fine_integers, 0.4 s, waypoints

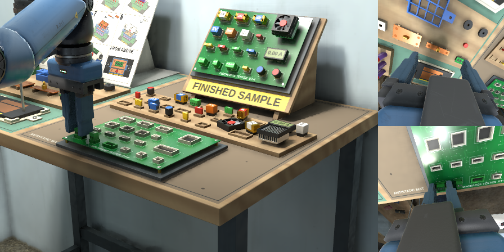R 325 -125 860, -1 0 -100, -9 -100 0, 24. L 532 174 957, 9 -1 -100, 14 -99 2, 94. Base. Camera -413 -874 1217, 78 53 -33, 56 -83 -2
32531,-12469,85970,-31384,1405,92,2384,53210,17421,95658,31183,2184,1357,9400,0,0,0

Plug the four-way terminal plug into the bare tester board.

33326,-12698,87585,-31383,1404,82,2884,53218,17418,95650,31183,2184,1354,9400,-4,-14,-2
